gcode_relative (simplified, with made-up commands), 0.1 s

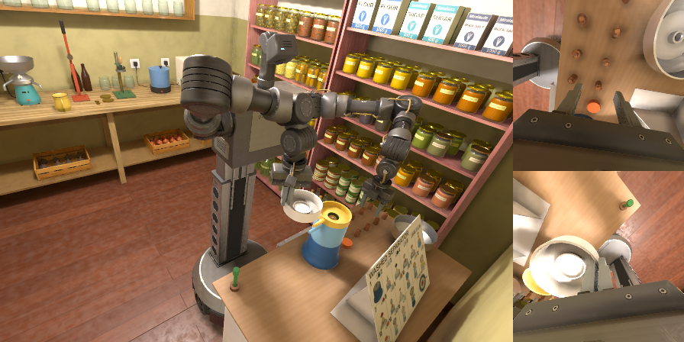R 428 -165 1176, 0 0 -100, -55 -84 0, 4. L 483 288 995, 0 0 -100, 100 8 0, 57. Base. Camera 857 -637 1685, -65 52 -55, 57 82 11

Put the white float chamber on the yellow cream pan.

T1 G91 G1 X0.0 Y0.0 Z0.0 A0.0 B0.0 C0.0 S4.0
M100 (base) 4.3 0.0 -0.1
